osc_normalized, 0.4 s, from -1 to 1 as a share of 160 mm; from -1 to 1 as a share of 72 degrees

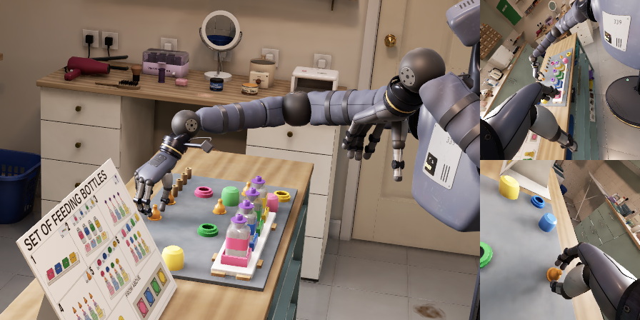R 665 -371 35, -1 -1 -100, 88 48 -1, 30, tips 15 25 124, 23 70 125, 6 69 125, -10 40 66, -21 39 59. L 371 200 342, 0 0 -100, -9 100 0, 96, tips 15 12 123, 21 -106 124, 4 -106 125, -13 -107 122, -28 -104 102. Camera 1022 1429 784, -29 -91 -32, -96 28 7

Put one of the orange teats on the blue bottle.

[0.003, -0.001, -0.041, 0.001, -0.001, 0.003, 0.60, 0.001, 0.014, 0.001, 0.000, -0.033, 0.000, 0.000, -0.023, -0.002, 0.000, 0.000, 0.000, 0.000, 0.000, 0.000, 0.000, 0.000, 0.000, 0.000, 0.000, 0.000, -1.00, 0.000, 0.000, 0.000, 0.000, 0.000, 0.000, 0.000, 0.000, 0.000, 0.000, 0.000, 0.000, 0.000, 0.000, 0.000]
